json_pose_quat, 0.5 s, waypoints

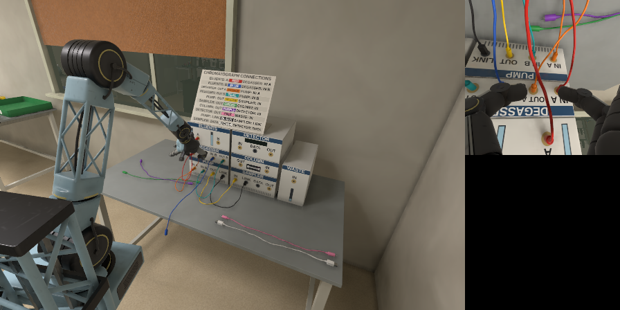R 757 -121 186, 59 -3 -81, 13 99 6, 46, tips 0 -36 158, 30 125 157, 0 34 160, -30 125 157. Base. Camera -340 -492 774, 88 13 -45, 16 -99 4
{"arm": {"position": [0.757, -0.121, 0.186], "rotation": [0.312, 0.073, 0.947, 0.006], "gripper": 0.046, "thumb": [0.000, -0.036, 0.158], "index": [0.030, 0.125, 0.157], "middle": [0.000, 0.034, 0.160], "ring": [-0.030, 0.125, 0.157]}, "base": [0.000, 0.000, 0.000]}

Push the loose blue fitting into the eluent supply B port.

{"arm": {"position": [0.709, -0.107, 0.188], "rotation": [0.262, 0.073, 0.962, 0.008], "gripper": 0.048, "thumb": [0.000, -0.037, 0.158], "ring": [-0.030, 0.125, 0.156]}}
